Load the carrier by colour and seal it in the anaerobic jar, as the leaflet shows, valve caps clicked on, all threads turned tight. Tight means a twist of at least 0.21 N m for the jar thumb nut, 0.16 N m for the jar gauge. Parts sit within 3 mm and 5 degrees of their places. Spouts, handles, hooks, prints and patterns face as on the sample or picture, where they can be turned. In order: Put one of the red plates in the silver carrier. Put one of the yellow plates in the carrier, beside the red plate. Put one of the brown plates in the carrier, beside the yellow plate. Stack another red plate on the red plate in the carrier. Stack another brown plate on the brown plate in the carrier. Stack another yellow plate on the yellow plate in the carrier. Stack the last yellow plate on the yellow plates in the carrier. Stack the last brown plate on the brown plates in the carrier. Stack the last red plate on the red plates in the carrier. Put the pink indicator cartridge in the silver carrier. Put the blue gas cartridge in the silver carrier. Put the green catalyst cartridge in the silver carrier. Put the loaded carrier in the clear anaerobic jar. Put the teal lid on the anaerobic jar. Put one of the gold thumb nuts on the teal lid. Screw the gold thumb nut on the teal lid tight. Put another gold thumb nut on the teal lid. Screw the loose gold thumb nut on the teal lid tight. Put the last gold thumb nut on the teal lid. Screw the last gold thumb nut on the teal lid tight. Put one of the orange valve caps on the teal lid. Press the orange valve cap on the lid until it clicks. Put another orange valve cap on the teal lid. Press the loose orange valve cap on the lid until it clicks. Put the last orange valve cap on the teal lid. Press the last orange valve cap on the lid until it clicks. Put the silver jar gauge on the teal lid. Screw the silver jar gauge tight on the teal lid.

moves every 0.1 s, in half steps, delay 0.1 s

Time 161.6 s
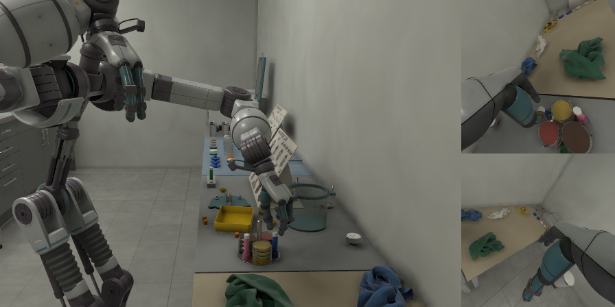C514 R443529474499600500552501414119t521486652i530630654m506630655e348515426 L537629537501600499435502576013t521465653i523418655m508445593e505545668

Le514424479
Le512426475
Le508424471
Le505424467
Le503426464
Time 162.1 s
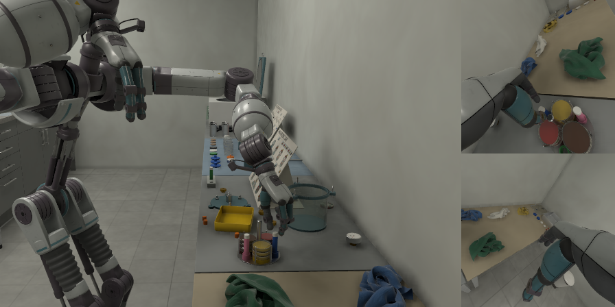C514 R443529474499600500552501414119t521486652i530630654m506630655e348515426 L537629537501600499435502576013t521465653i523418655m508445593e507530663

Le501428464
L500500500e499428460
Le497430458
hold
hold
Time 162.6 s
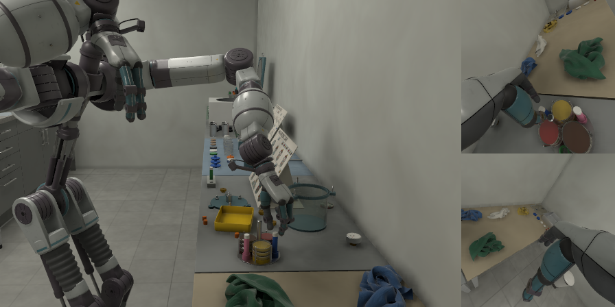C514 R443529474499600500552501414119t521486652i530630654m506630655e348515426 L537629537501600499435502576013t521465653i523418655m508445593e507510652

hold
hold
hold
L498484504e499494510
L495470512e498496530
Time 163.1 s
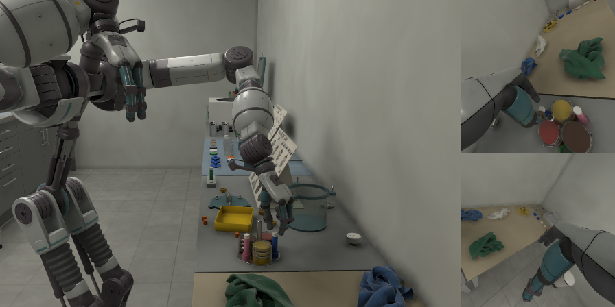C514 R443529474499600500552501414119t521486652i530630654m506630655e348515426 L537628537501600499435502576013t521465653i523418655m508445593e507510653

L487468541500498500500e495496559
L474482572500496500500e491498581
L470488597500494500500e484498600
L463498607500494502500
L461502612500492502500e470534629
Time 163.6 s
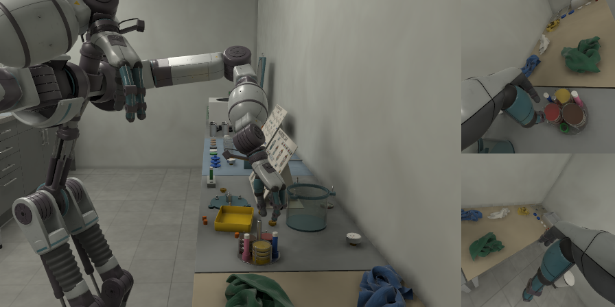C514 R443529474499600501552501415119t521486652i530630654m506630655e348515426 L531623556502600499432502573013t521465653i523418655m508445593e504510675

L461502612500492500500
L463502611500492500500
L463500611500494500500e453506608
L461502610500494502500e443520615
L463500609500492502500t500501500e432534620
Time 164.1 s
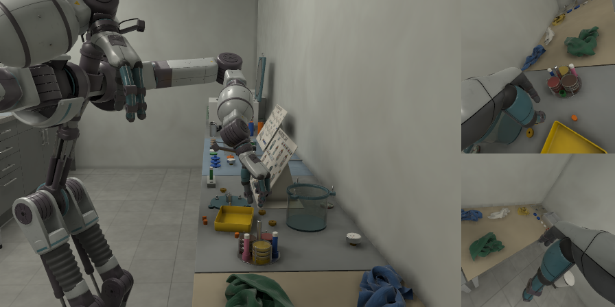C514 R443529474499600501552501415119t521486652i530630654m506630655e348515426 L522623581502600498428503569013t521465653i523418655m508445593e496515700

L463500611500492500500e423528615
L463500611500492500500e415526611
L461502612500492500500e404532608
L463502611502492500500
L465500611502494500500
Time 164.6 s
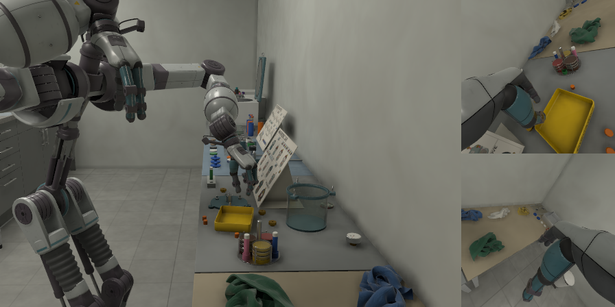C514 R443529474499600501552501415119t521486652i530630654m506630655e348515426 L511623613503600498423504563014t521466653i523418655m508445593e469525736

L463500609500494502500e379522592
L463500611500492502500
L461500612500492500500
L463500611500492500500
L463500609500492500500
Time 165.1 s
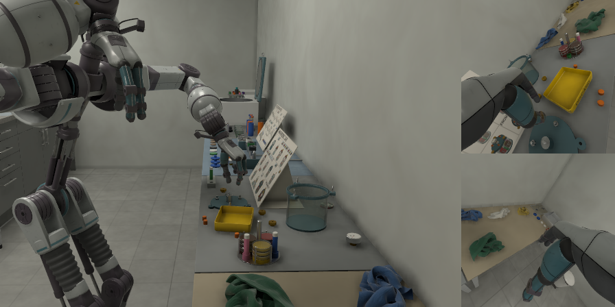C514 R443529474499600501552501415119t521486652i530630654m506630655e348515426 L501622642503600498419504558014t521466653i523418655m508445593e435529757

L463500609500492500500
L463500609500492500500i499499500e349510538
L463502611500494502500e352506526
L463500611500494502500
L463500611500492500500
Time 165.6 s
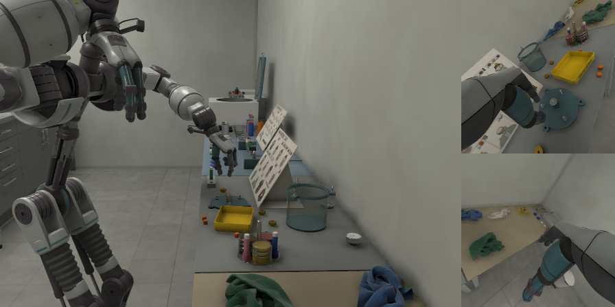C514 R443529474499600501552501414119t521486652i530630654m506630655e348515426 L491622670503600497415504553015t521466653i523417655m508445593e397531766

L463500609500492500500e380474500
L463500609500492500500e389464495
L463500609500492500500t500501500e403456490
L463502611500492500500e417446487
L463504609500492500500e431440486
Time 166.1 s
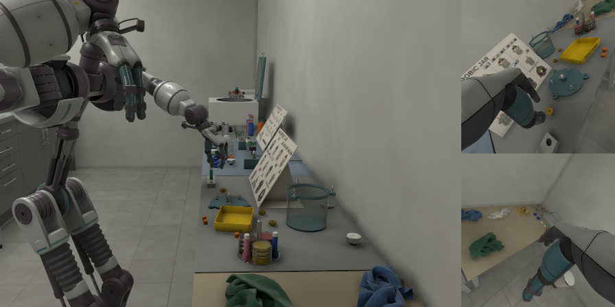C514 R443529474499600501552501414119t521486652i530630654m506630655e348515426 L482622695504600497412505548015t521467653i523417655m508445593e373523766

L468510601500494500500e451446486
L473516586500494500500e469458488
L479520562e483474493
L487514539
L494510521502498502500
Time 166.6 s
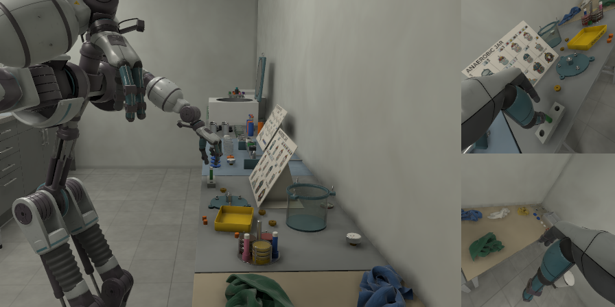C514 R443529474499600500552501414119t521486652i530630654m506630655e348515426 L475625717505600497410506543016t521467653i523417655m508445593e361511763

L497504508
hold
L500500500500500500500
L500500500
hold
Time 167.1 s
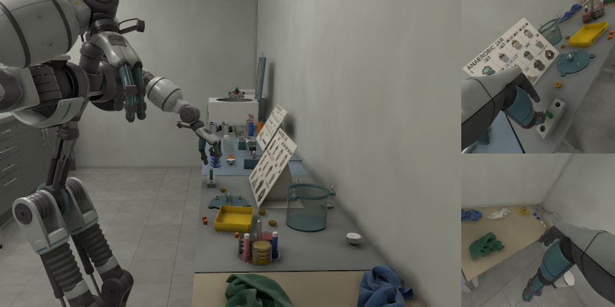C514 R443529474499600500552501414119t521486652i530630654m506630655e348515426 L475626719504600498410505543016t521467653i523417655m508445593e361510763

hold
L502514500
L502528500
L502536500e519514507
L502532500e512516505
L502518500e506510503
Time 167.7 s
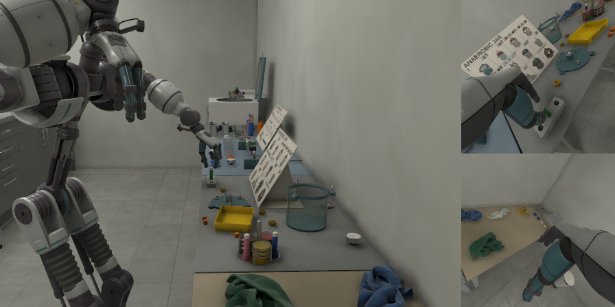C514 R443529474499600501552501414119t521486652i530630654m506630655e348515426 L475631719504600498410505543016t521467653i523417655m508445593e364513764

L500506500e502504500
Le498500500
Lt500498500i500504500
Lt500494500i501507500
Li501507500
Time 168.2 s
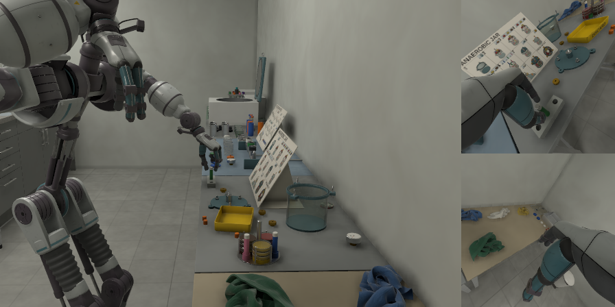C514 R443529474499600500552501414119t521486652i530630654m506630655e348515426 L475633719504600498410505543014t521466653i523419655m508445593e364513764

Lt500495500i501507500
Lt500495500i501507500
Lt500495500i501507500
Lt500499499i500503499
Lt501495498i501506497m500500499
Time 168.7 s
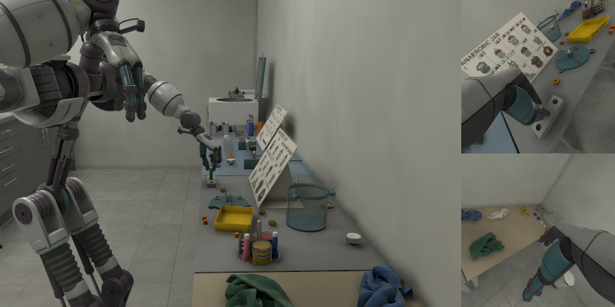C514 R443529474499600500552501414119t521486652i530630654m506630655e348515426 L475633719504600498410505543003t521460654i524427656m508445593e364513764

Lt501490497i502510496m500501496
Lt501487496i502512496
Lm500500496
Lm500500496
Lt502489497m500500496
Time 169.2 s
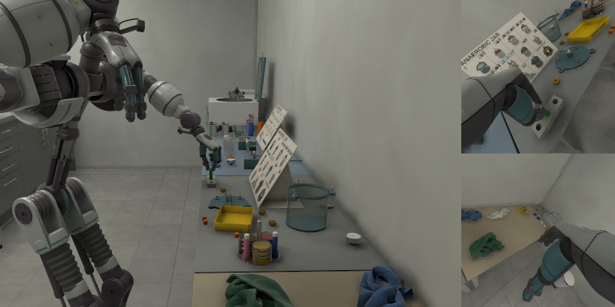C514 R443529474499600500552501414119t521486652i530630654m506630655e348515426 L475633719504600498410505543001t521459653i524428655m508446589e364513764

Lm500500496
hold
L500498500m501500496
L500482500
L500464498m500500496
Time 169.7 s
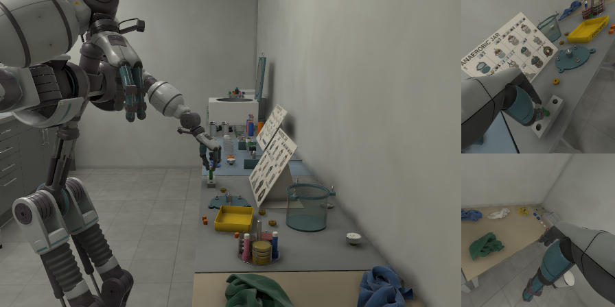C514 R443529474499600500552501414119t521486652i530630654m506630655e348515426 L475633719504600498410505543002t521459653i524428655m509445583e364513764

L507440489e477484494
L518426476m500499498e481490493
L534432453500502500500e508502501
L549450432e541518509
L563470413500504500500e566534519
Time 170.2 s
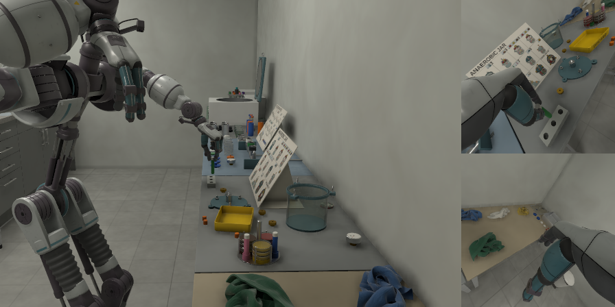C514 R443529474499600500552501414119t521486652i530630654m506630655e348515426 L480617712504600498410505543002t521459653i524428655m509445579e364512763

L568488404e588548519
L568496398500504498500e600552516
L564498396e607548511
L560494395500504498500e615538505
L555496393e620534498
